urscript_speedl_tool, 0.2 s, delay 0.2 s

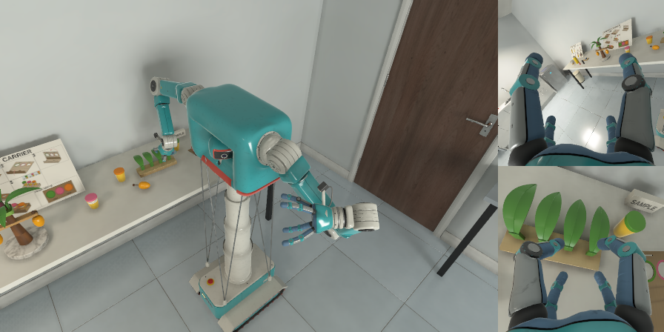R -471 1052 1385, -37 75 54, 93 29 22, 66, tips 0 -40 123, 39 0 123, 0 40 123, -40 0 123. L 115 642 551, -99 14 8, 5 -21 98, 126, tips 0 73 123, 73 0 123, 0 -73 123, -73 0 123. Base. Camera 1163, 1 64 77, 100 -2 0

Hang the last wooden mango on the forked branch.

speedl(in_tool([0.000, 0.000, 0.000, 0.00, 0.00, 0.00]), a=5) # right
rq_move(121) # right
set_thumb([0.000, 0.000, 0.000]) # right
set_index([0.000, 0.000, 0.000]) # right
set_middle([0.000, 0.000, 0.000]) # right
set_ring([0.000, 0.000, 0.000]) # right
speedl(in_tool([0.000, 0.000, 0.000, 0.00, 0.00, 0.00]), a=5) # left
rq_move(0) # left
set_thumb([0.000, 0.000, 0.000]) # left
set_index([0.000, 0.000, 0.000]) # left
set_middle([0.000, 0.000, 0.000]) # left
set_ring([0.000, 0.000, 0.000]) # left
set_base([0.059, 0.000, 0.00])
